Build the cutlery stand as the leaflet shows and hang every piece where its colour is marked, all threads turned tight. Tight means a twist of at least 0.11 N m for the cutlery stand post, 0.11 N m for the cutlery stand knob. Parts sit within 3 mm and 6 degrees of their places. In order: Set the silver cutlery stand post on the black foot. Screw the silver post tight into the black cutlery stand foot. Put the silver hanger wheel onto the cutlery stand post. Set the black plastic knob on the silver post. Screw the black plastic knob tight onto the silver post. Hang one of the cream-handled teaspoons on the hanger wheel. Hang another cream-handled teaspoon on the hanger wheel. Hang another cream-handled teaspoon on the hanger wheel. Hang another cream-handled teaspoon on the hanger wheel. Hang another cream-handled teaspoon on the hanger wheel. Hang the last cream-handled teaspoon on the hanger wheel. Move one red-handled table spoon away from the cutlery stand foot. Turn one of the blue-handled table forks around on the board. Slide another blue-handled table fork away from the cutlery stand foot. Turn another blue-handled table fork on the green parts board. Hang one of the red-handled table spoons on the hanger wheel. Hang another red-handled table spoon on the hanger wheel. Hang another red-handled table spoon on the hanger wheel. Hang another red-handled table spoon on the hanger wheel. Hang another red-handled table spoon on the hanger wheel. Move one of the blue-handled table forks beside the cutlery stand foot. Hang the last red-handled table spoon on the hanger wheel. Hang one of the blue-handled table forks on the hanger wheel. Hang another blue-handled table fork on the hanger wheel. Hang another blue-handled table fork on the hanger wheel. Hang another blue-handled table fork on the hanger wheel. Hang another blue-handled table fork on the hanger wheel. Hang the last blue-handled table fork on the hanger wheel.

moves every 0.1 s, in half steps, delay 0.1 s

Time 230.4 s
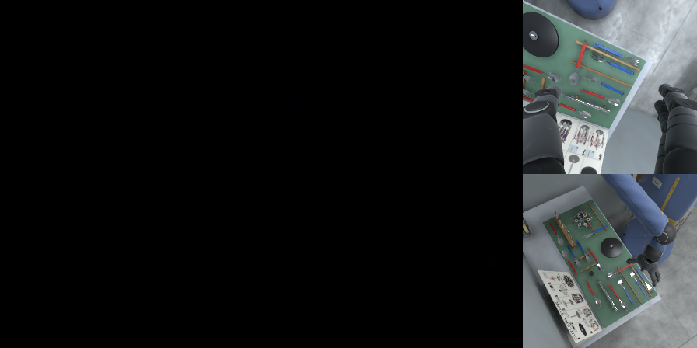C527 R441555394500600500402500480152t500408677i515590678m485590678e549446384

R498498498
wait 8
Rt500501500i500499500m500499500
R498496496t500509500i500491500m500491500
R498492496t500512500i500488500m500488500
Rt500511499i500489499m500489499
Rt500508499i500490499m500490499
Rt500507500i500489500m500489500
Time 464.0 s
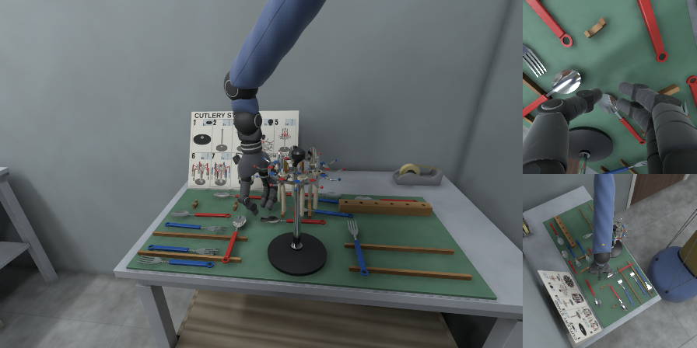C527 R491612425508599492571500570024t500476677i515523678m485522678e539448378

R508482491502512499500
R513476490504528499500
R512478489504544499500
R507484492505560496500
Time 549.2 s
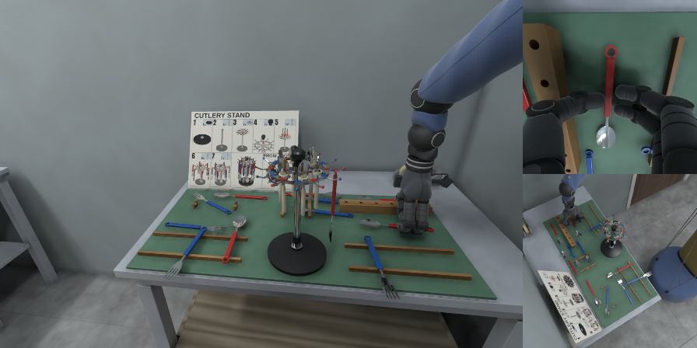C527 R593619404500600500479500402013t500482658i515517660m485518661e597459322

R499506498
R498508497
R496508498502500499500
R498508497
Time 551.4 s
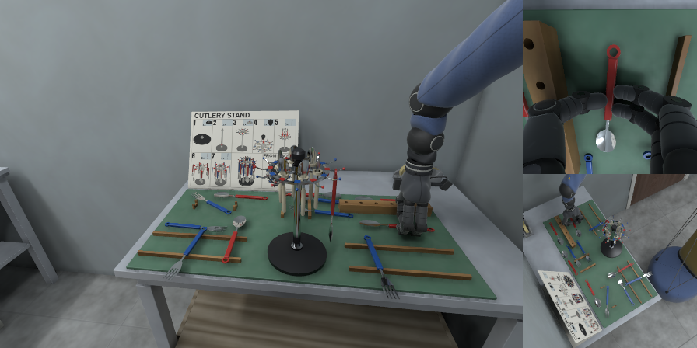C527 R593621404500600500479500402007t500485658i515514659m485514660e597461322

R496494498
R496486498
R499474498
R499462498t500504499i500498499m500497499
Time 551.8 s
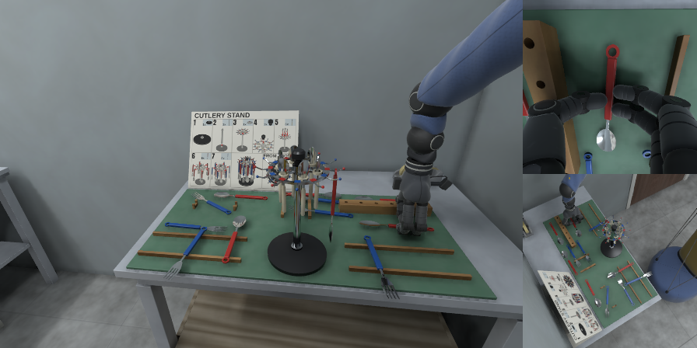C527 R593620404500600500479500402007t500484658i515514660m485514660e597460322

R497456500
R497456500t500505498i500497499m500496498
R499468498t500505497i500496498m500495498
R499482498t500506497
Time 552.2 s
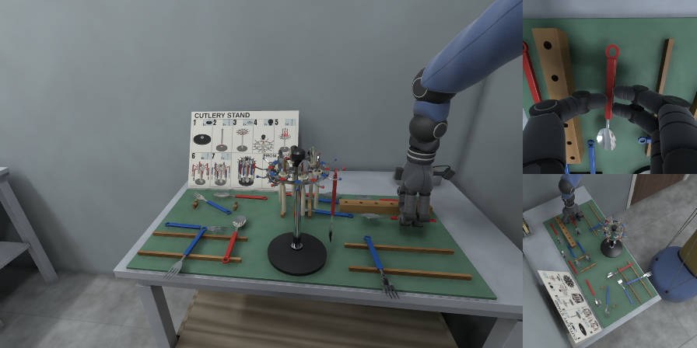C527 R593612404500600500479500402006t500485659i515514660m485514660e599456319

hold
R497494500
hold
hold
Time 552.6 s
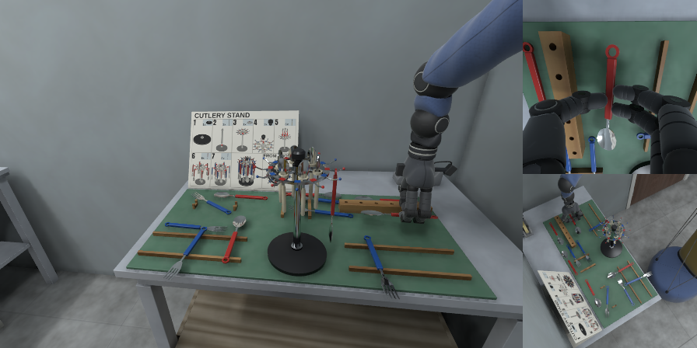C527 R593610404500600500479500402006t500485659i515514660m485514660e600455319

R492492493504508502500
R489488488512518506500
R485482479521534512500
R480476473526546518500
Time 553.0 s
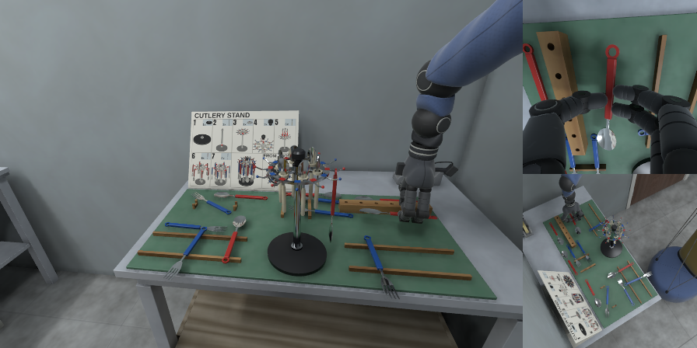C527 R592609404498600504473503404006t500485659i515514660m485514660e602455314

R476470471531556525500e545506379
R471468467534562529500e542502369
R469468465533562535500
R467470465530562540500
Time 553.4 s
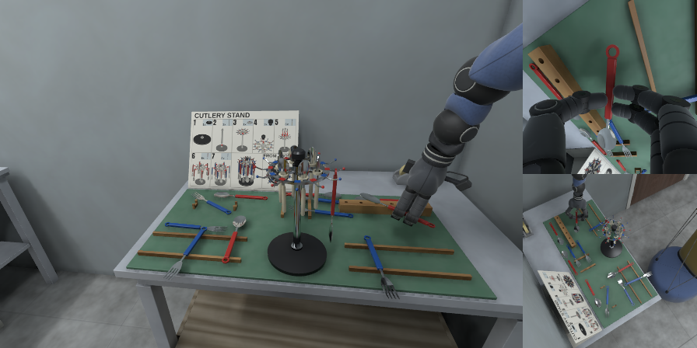C527 R586604398489596527436514424006t500485659i515513660m485513660e612455289

R469470465526560545500
R467470465524558549500
R465472463524556552500
R465474463520554555500
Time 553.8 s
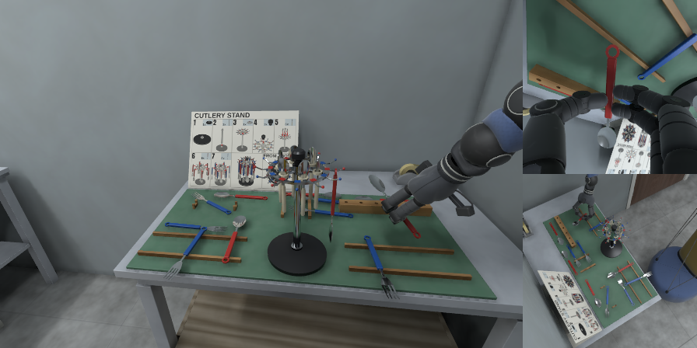C527 R579598392478583552407499462006t500485659i515513660m485513660e616455265

R464476462518552559500
R463476463515548561500
R463476460513544565500
R460476463510542567500
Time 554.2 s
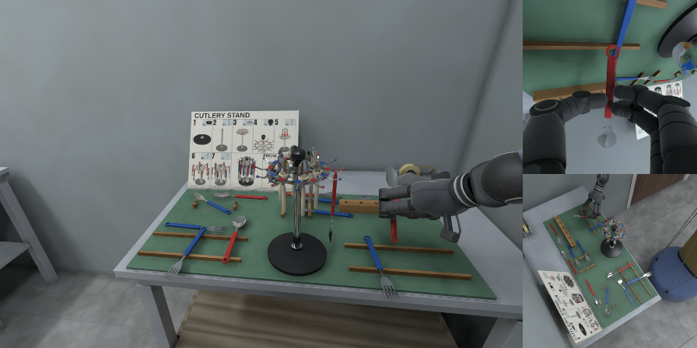C527 R572592385472565570407462498006t500485659i515513660m485513660e617455252

R461480461508540568500
R459482461505538571500e498518501
R459482461502534570500e497522510
R457482462502530570500
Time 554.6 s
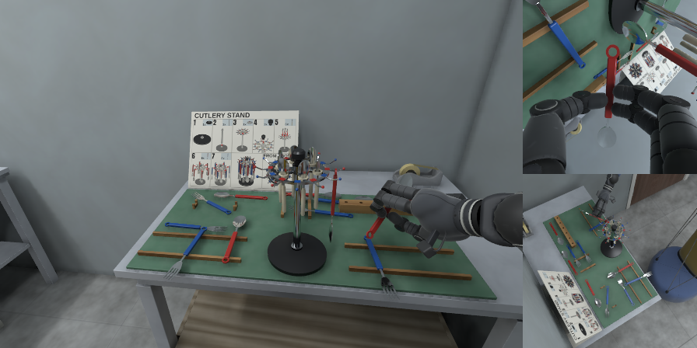C527 R563588377466546582440422520006t500485659i515513660m485513660e616457249

R455486456500528574500
R455486459498524574500
R455488459494522576500
R455490459493520578500
